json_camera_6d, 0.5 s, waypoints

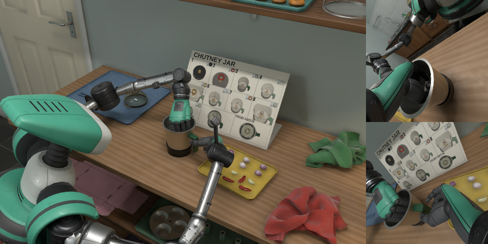R 53 68 1251, -68 -2 73, 72 -15 67, 20, tips 15 22 124, 15 71 125, 7 43 74, -10 40 66, -21 39 59. L -15 50 1316, 13 83 54, 22 -56 80, 15, tips 15 -25 124, 15 -68 126, 7 -43 71, -10 -40 65, -21 -40 58. Base. Camera 878, 0 -81 -58
{"right": {"position": [0.053, 0.068, 1.251], "rotation": [-0.095, -0.989, -0.115, 0.723, -0.148, 0.675], "gripper": 0.020, "thumb": [0.015, 0.022, 0.124], "index": [0.015, 0.071, 0.125], "middle": [0.007, 0.043, 0.074], "ring": [-0.010, 0.040, 0.066], "little": [-0.021, 0.039, 0.059]}, "left": {"position": [-0.015, 0.050, 1.316], "rotation": [-0.966, -0.015, 0.259, 0.223, -0.557, 0.800], "gripper": 0.015, "thumb": [0.015, -0.025, 0.124], "index": [0.015, -0.068, 0.126], "middle": [0.007, -0.043, 0.071], "ring": [-0.010, -0.040, 0.065], "little": [-0.021, -0.040, 0.058]}, "base": [0.000, 0.000, 0.000]}

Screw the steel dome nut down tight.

{"right": {"position": [0.053, 0.068, 1.251], "rotation": [-0.095, -0.989, -0.115, 0.723, -0.148, 0.674], "gripper": 0.020, "thumb": [0.015, 0.023, 0.124], "index": [0.015, 0.071, 0.125], "middle": [0.007, 0.043, 0.073], "ring": [-0.010, 0.040, 0.066], "little": [-0.021, 0.039, 0.059]}, "left": {"position": [-0.015, 0.051, 1.317], "rotation": [-0.863, 0.399, -0.310, -0.488, -0.499, 0.716], "gripper": 0.015, "thumb": [0.015, -0.025, 0.124], "index": [0.016, -0.067, 0.126], "middle": [0.006, -0.044, 0.074], "ring": [-0.010, -0.040, 0.066], "little": [-0.021, -0.039, 0.059]}, "base": [0.000, 0.000, 0.000]}
